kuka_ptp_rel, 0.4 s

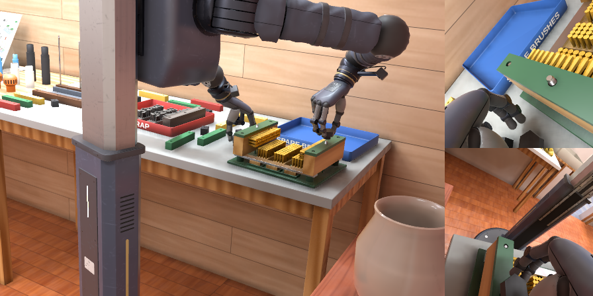R joints 82 42 -102 87 114 -96 -128, 439 -228 135, 0 0 -100, -99 14 0, 28, tips 15 26 124, 24 68 125, 6 68 125, -10 42 56, -22 42 51. L joints 31 36 -73 123 6 -79 66, 402 70 45, 0 0 -100, -98 21 0, 49, tips 15 -15 125, 24 -79 125, 6 -79 125, -10 -40 66, -22 -39 60. Torso joints 739. Base. Camera -775 -1063 561, 66 68 -32, 73 -68 6

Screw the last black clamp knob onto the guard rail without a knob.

R: PTP_REL {A1 -0.01, A2 0.01, A3 0.01, A4 0.05, A5 -0.02, A6 0.01, A7 0.05}
R: GRIP(13.1)
L: PTP_REL {A1 -0.39, A2 0.63, A3 -0.36, A4 -1.20, A5 -0.13, A6 2.93, A7 -0.82}
L: GRIP(49.1)
